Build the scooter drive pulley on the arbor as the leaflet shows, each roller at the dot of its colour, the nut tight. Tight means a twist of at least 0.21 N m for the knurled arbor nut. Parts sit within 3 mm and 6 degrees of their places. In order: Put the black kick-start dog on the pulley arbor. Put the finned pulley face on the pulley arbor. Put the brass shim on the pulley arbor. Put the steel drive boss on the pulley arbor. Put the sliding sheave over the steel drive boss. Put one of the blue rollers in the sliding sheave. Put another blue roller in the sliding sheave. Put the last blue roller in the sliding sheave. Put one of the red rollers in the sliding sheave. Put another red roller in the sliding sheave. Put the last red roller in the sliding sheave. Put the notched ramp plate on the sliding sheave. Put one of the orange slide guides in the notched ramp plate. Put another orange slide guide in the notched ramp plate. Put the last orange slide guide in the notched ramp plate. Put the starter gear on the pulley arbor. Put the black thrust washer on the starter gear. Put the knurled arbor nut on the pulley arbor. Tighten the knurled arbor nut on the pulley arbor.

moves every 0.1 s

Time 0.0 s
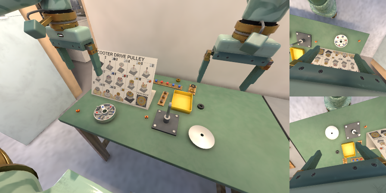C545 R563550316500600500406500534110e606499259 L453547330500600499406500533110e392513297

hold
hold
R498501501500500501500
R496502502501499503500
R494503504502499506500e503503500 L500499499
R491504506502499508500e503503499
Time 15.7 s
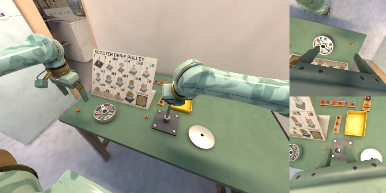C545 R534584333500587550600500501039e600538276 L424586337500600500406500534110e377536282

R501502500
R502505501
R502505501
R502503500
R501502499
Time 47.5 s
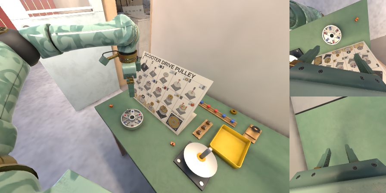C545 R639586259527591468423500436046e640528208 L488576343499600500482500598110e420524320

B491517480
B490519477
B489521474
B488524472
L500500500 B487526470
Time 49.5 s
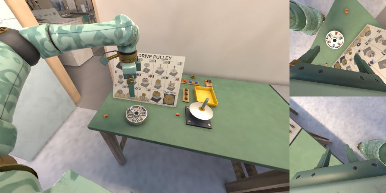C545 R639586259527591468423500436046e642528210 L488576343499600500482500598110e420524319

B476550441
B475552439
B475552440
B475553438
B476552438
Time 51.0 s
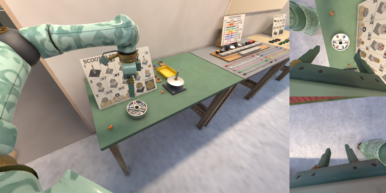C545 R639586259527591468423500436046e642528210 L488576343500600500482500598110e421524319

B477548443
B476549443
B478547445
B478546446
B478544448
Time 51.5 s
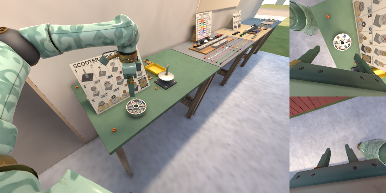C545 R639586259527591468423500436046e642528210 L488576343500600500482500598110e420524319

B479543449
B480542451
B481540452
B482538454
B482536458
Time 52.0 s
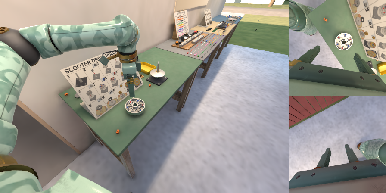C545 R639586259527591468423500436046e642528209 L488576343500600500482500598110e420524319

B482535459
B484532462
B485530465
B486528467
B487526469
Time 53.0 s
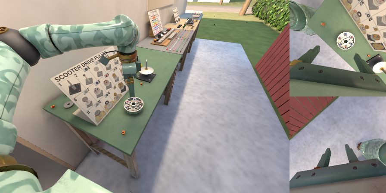C545 R639586259527591468423500436046e640528208 L488576343500600500482500598110e420524320

B494512485
B495510488
B496508491
B497505494
B498503496
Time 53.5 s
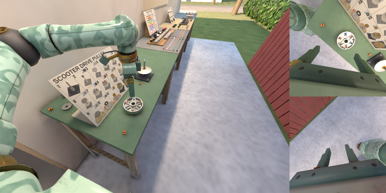C545 R639586259527591468423500436046e640528207 L488576343500600500482500598110e420524320

hold
hold
hold
L499491500
L497480500500501500500
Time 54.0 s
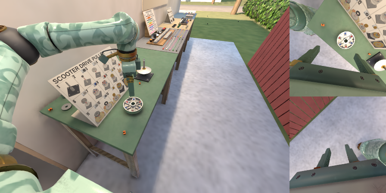C545 R639586259527591468423500436046e639528206 L488573343500600500483500598110e420523320

L489466502501503501500
L477456506501506503460
L461458511502511505460
L449467515503515506460
L441477518503517507471
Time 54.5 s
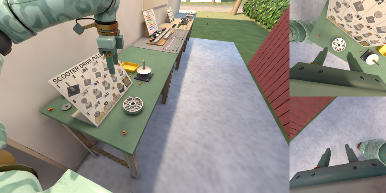C545 R639586259527591468423500436046e639528207 L469554349493600505502495600047e412515314

L437485519504517508500
L435492519504518509500
L436496519504518509500e471511482
L436498520504518509500
L435499520504519509500
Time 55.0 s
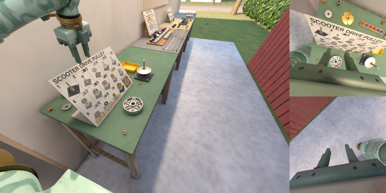C545 R639586259527591468423500436046e639528207 L435550359483597516536491593042e396520304

L435501519504518509500
L435503520504518508500
L436506520504518508500
L436511519504518509500
L439517518504517508500
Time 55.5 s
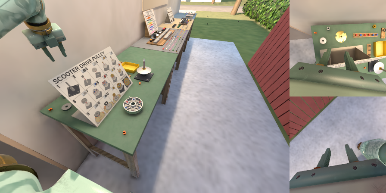C545 R639586259527591468423500436046e639528207 L400554370477593529567493574042e385531295

L441522518504517508500
L445530517504516508500
L450538516504515507500
L457545514504513506500
L464552511504510505500
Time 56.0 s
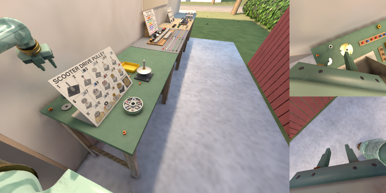C545 R639586259527591468423500436046e639528207 L374574378476588540584498554042e379536285

L473557508503508504500
L480561506502506503500
L487560504501504502500
L492554502501503501500
L496541500
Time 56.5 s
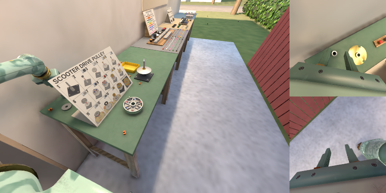C545 R639586259527591468423500436046e639528206 L366605380477587544589500546042e379540285

L499527499
L500514499
hold
L500501500
hold
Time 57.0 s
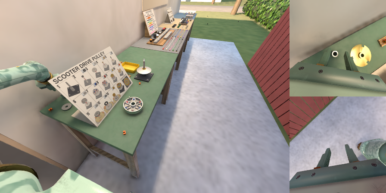C545 R639586259527591468423500436046e639528207 L365610381477587544589500546042e380542287

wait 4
L501499499
hold
hold
hold
L498505499
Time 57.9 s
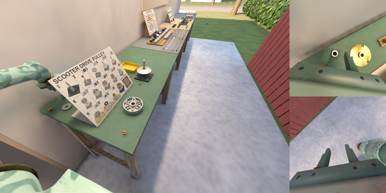C545 R639586259527591468423500436046e639528207 L366610380477587544589500546042e380542287

L497511498
L497516498
L498517498
L498517499
L499515499
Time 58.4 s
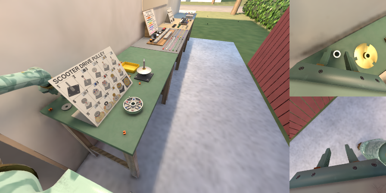C545 R639586259527591468423500436046e639528207 L364619380477587544589500546042e381544288

L500510499
L500506499
L500502500
hold
hold
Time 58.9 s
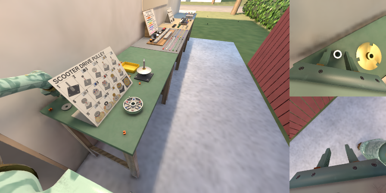C545 R639586259527591468423500436046e639528207 L364622380477587544589500546042e381545289

L500499500500499500460
L500499499500499500460
L500500499500500500472
hold
hold
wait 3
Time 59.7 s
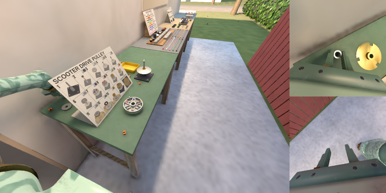C545 R639586259527591468423500436046e639528207 L364622380476587544589500546023e381545289

L500490500
L501478499
L502460498
L503444498
L504436498
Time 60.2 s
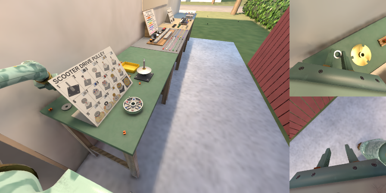C545 R639586259527591468423500436046e639528207 L365605379476586544589501546023e378541284

L504434498
L506433497
L509433495
L515434493
L522437490499501500500
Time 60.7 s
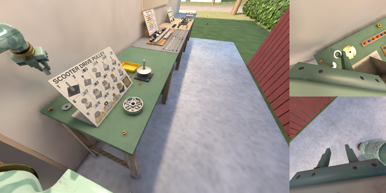C545 R639586259527591468423500436046e639528207 L370570377477587544589500546023e377536282

L532442487499502499500
L540449483499502499500
L548459479498502500500
L554468477497502499500
L559478476497503499500
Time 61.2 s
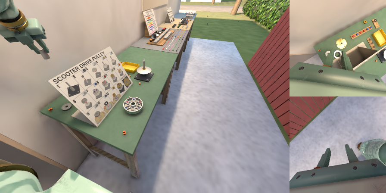C545 R639586259527591468423500436046e639528207 L393545367479588543590500543023e380534287

Re499500500 L562486474497503499500e509492513
L563494473497503499500
L563499473497503499500
L565502474497504498500
L565503474497504498500
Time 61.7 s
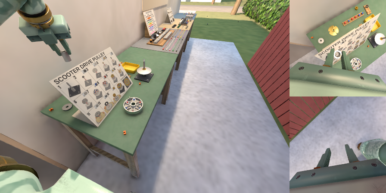C545 R639587259527591468423500436046e639529207 L427543354483590541593500538023e386530296

L564505473498504499500
L563506473498504499500e523466515
L564509473498504499500
L562510474500504499500
L564514474500505499500
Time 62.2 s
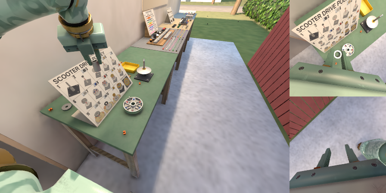C545 R639586259527591468423500436046e639528207 L462546340486590540595501531023e400516307

L562516476500505499500
L562518476501505499500
L563521476502506500500
L561523477502506500500e563500520
L561525477502506499500
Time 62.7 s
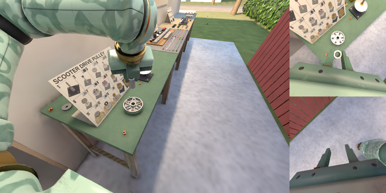C545 R639586259527591468423500436046e639528207 L495557328489589544597501522023e430510319

L557525480503506499500
L550524482504506500500
L539520485503505500500
L526514489502503499500
L513507495501502499500
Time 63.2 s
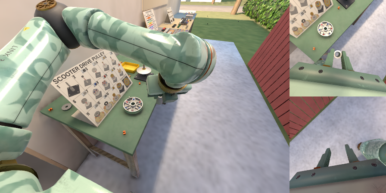C545 R639586259527591468423500436046e639528207 L518568320493586550599500514023e456513322

L503502498
L500500499
hold
hold
B500498501
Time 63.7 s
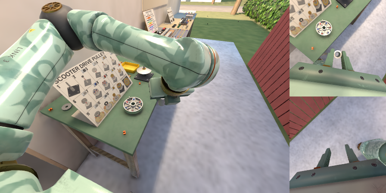C545 R639586259527591468423500436046e639528207 L519568320493586550599500513023e457513322

B501496505
B503492508
B504488512
B505486515
B506483518
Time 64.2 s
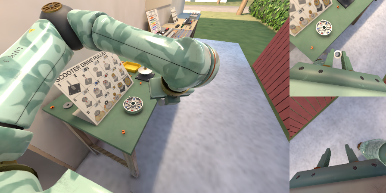C545 R639586259527591468423500436046e639528207 L519568320493586550599500513023e457513322

B507479522
B508476525
B509472528
B511469532
B512467535
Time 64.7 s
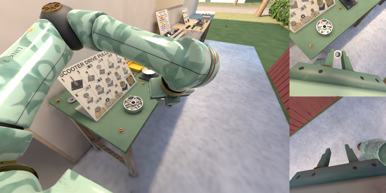C545 R639586259527591468423500436046e639529207 L519568320494586550599500513023e458513322

B512464537
B514461541
B515458544
B516455546
B517454548
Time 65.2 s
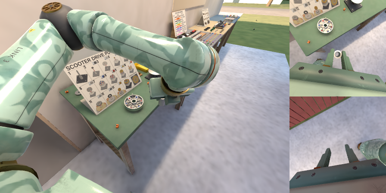C545 R639586259527591468423500436046e639529207 L519568320494586550599500513023e457513322

B518451551
B519449554
B520447556
B521443559
B521442560
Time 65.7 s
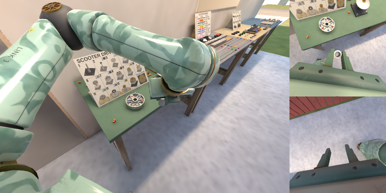C545 R639586259527591468423500436046e640528207 L520568320494586550599500513023e458513322

B522441561
B524438565
B524437566
B524437567
B525435568
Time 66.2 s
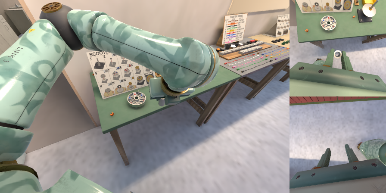C545 R639586259527591468423500436046e639529207 L519568320493586550599500513023e457513322

B526433570
B526434570
B526431572
B527430573
B527432572
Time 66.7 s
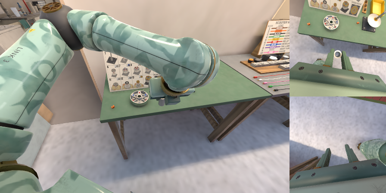C545 R639586259527591468423500436046e639529207 L519568320494586550599500513023e457513322

B527431573
B527430573
B527430573
B527431573
B527430573
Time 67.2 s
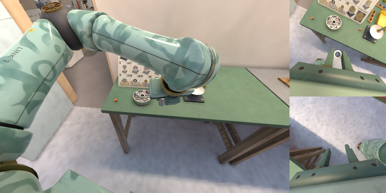C545 R639586259527591468423500436046e639529207 L519568320493586550599500513023e457513322

B526431572
B527431573
B527432572
B526433570
B526433570
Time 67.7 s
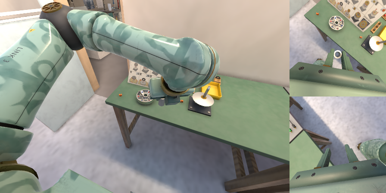C545 R639586259527591468423500436046e639528207 L519568320493586550599500513023e458513322

B525436568
B524437566
B523438565
B523440563
B522440562
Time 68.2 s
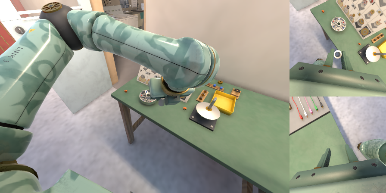C545 R639586259527591468423500436046e639529207 L519568320493586550599500513023e457513322

B522442561
B521445558
B520446556
B519448554
B517452550
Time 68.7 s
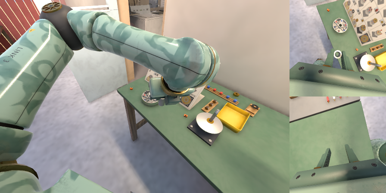C545 R639586259527591468423500436046e639528207 L519568320493586550599500513023e457513322

B517454548
B516456546
B515459543
B514461541
B512464537
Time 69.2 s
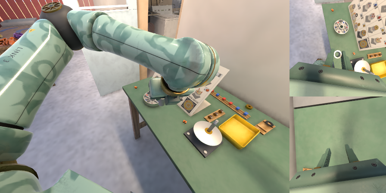C545 R639586259527591468423500436046e639528207 L519568320493586550599500513023e457513322

B511467534
B511470531
B509473527
B508476525
B507480521
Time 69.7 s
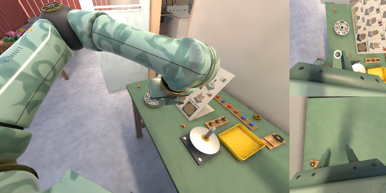C545 R639586259527591468423500436046e639528207 L519568320493586550599500513023e457513322

B506482518
B505486515
B504489512
B502492508
B501496504
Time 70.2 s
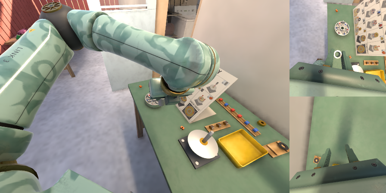C545 R639586259527591468423500436046e639528206 L519569320493586550599500513023e457513322

hold
hold
hold
hold
L507500496500506500500
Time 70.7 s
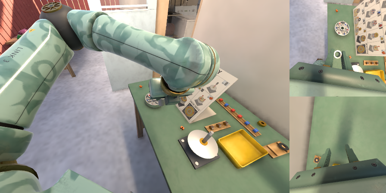C545 R639586259527591468423500436046e639529207 L519568320493586550599500513023e457513322

L515502493500513500500
L528505487500523500500
L540507481500533500500
L548508477501539500500e522550504
L550508475501542500500
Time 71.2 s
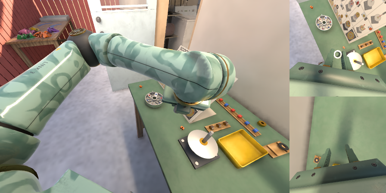C545 R639586259527591468423500436046e639528207 L537572312517587547594501465023e466529324

L550508474500543499500
L549509474500542499500
L545509475500540499500
L539509478500534499500e520543483
L526511485500523499500
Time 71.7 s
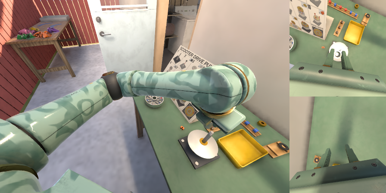C545 R639586259527591468423500436046e639528207 L562576299544587522544500410023e479555318

L512511492500512499500
L504507496500505499500
hold
L500500499
hold
hold
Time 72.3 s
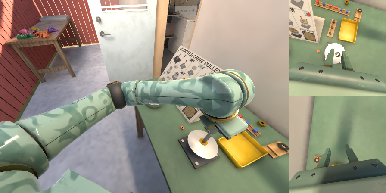C545 R639586259527591468423500436046e639528207 L566580297547587517534500406023e480561316

L501501500
L502503501
hold
L500501500
L500501500
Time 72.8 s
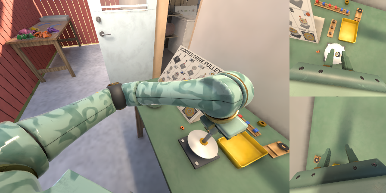C545 R639586259527591468423500436046e639528207 L567581297547587517534500406023e480562315

L500503500
L500504500
L499506500
L499508499
L500511499
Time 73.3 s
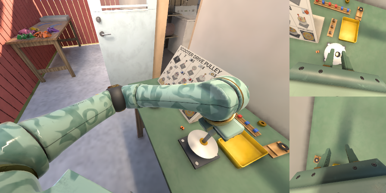C545 R639586259527591468423500436046e639528207 L567584297547587517534500406023e480564315

L500514500
L499517500
L499523500
L500528500e493522491
L499527500e494521491
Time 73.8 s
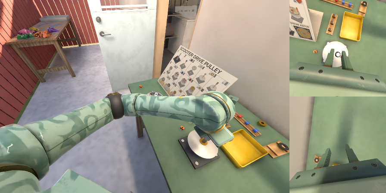C545 R639586259527591468423500436046e639529207 L567596297547587517534500406023e477572312

L499521500
L500514500
L500507500
L499502500
hold
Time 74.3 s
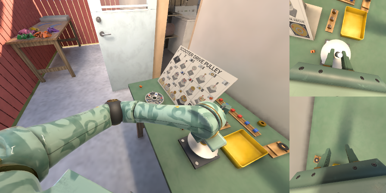C545 R639586259527591468423500436046e639528207 L567603297547586517534500406023e476577310

hold
L500501500501500501519
hold
L500501500500500500500
hold
